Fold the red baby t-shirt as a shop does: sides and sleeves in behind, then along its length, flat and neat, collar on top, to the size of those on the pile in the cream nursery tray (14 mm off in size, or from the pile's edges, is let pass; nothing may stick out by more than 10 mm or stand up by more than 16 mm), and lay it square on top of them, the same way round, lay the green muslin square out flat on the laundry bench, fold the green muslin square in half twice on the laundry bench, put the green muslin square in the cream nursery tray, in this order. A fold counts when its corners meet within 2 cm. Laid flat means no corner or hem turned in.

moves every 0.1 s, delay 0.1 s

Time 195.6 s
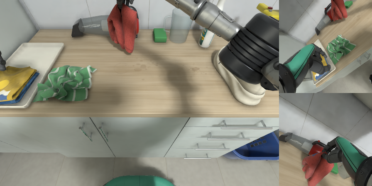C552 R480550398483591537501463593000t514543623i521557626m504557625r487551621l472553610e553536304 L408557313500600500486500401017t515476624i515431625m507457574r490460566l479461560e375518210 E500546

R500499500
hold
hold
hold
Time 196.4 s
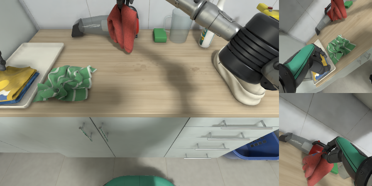C552 R480550398483591537501463593000t514543623i521557626m504557625r487551621l472553610e553536304 L408557313500600500486500401017t515476624i515431625m507457574r490460566l479461560e375518210 E500546

hold
hold
hold
hold
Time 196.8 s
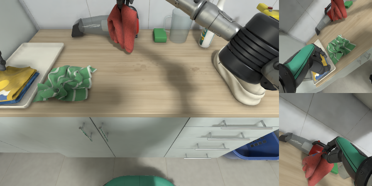C552 R480550398483591537501463593000t514543623i521557626m504557625r487551621l472553610e553536304 L408557313500600500486500401017t515476624i515431625m507457574r490460566l479461560e375518210 E500546

hold
hold
hold
hold
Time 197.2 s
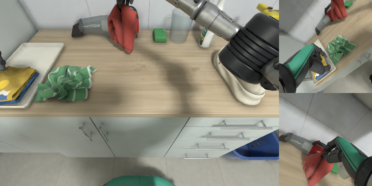C552 R480550398483591537501463593000t514543623i521557626m504557625r487551621l472553610e553536304 L408557313500600500486500401017t515476624i515431625m507457574r490460566l479461560e375518210 E500546

hold
hold
hold
hold
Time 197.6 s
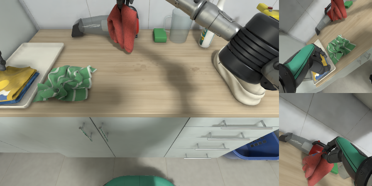C552 R480550398483591537501463593000t514543623i521557626m504557625r487551621l472553610e553536304 L408557313500600500486500401017t515476624i515431625m507457574r490460566l479461560e375518210 E500546

hold
hold
hold
hold
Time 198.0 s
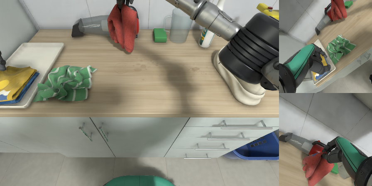C552 R480550398483591537501463593000t514543623i521557626m504557625r487551621l472553610e553536304 L408557313500600500486500401017t515476624i515431625m507457574r490460566l479461560e375518210 E500546

hold
hold
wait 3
R500500499
R500499494498500500500
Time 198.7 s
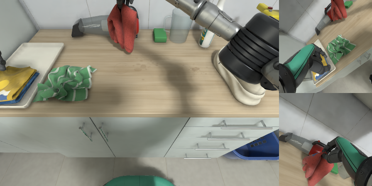C552 R480550398483591537501463593000t514543623i521557626m504557625r487551621l472553610e553536304 L408557313500600500486500401017t515476624i515431625m507457574r490460566l479461560e375518210 E500546

R501499489495500500500e504495500
R501498486493500500500
R500497485492500500500t502509496i499492497m501496498
R500498483492500500500t502508497
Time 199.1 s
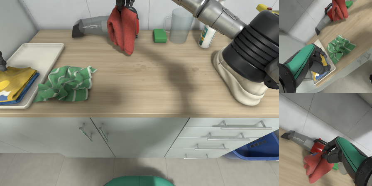C552 R480550393483594530501470595000t514543623i521557626m504557625r487551621l472553610e554535304 L408558313500600500486500401017t515476624i515431625m507457574r490460566l479461560e375518210 E500546

R500498482491500500500t502509497
R501499481490500500500
R500498479490500500500t502512496i499490497
R500498478489500500500t503515494i499489496m500495498
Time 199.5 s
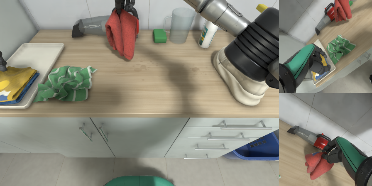C552 R480549384483597517501483599000t514543623i521557625m504556625r487551621l472553610e555534304 L408558313500600500486500401017t515476624i515431625m507457574r490460566l479461560e375518210 E500546

R500498478489500500500t503517493i499488496m500494498
R500498478488500500500t503519491i499487494m500493497
R500499478488500500500t504522490i499485494
R500499477488500500500
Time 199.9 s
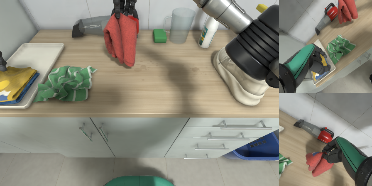C552 R481549374483599500502500600000t514543623i521556626m504556625r487551621l472553610e555534304 L408558313500600500486500401017t515476624i515431625m507457574r490460566l479461560e375518210 E500546

R500499477487500500500e499496500
R500499478487500500500e499496500
R501499478488500500500e499497500
R500499478488500500500e502495499
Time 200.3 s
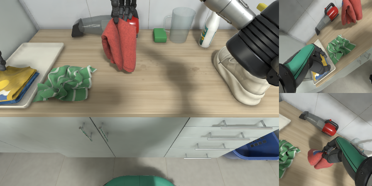C552 R480548363483597483502518598000t514543623i522556626m504556625r487551621l472553610e554532304 L408557313500600500486500401017t515476624i515431625m507457574r490460566l479461560e375518210 E500546

R500500478488500500500e502492500
R501501479487500500500e502492500
R501500479488500500500e503491500
R500500480488500501500e505491499
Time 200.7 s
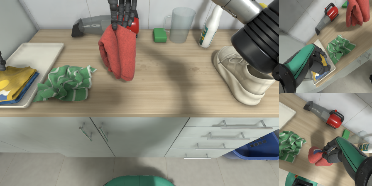C552 R481548353482592465502536593000t514543623i522556626m504556625r487551621l472553610e555530304 L408557313500600500486500401017t515476624i515431625m507457574r490460566l479461560e375518210 E500546

R500500481488500500500e502492499
R501499482489500500500e503492499
R500500482490500500500t503518492i498487495e504492499
R500500484490500500500t504520491i498486495e503491499
